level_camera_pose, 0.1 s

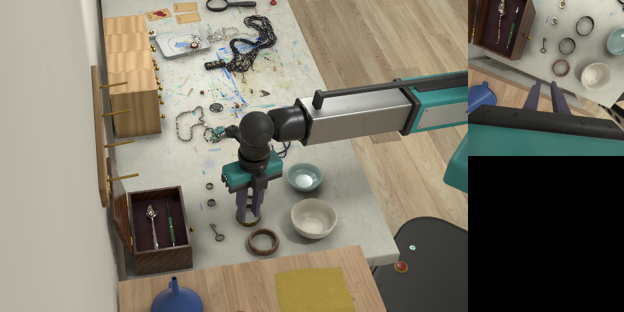R 47 1202 979, -4 100 -1, 90 4 44, 26. Camera 1390, 1 72 70, 100 -1 0
R512800495496600499590504544026

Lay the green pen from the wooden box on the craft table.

R499805499495600498594506533026
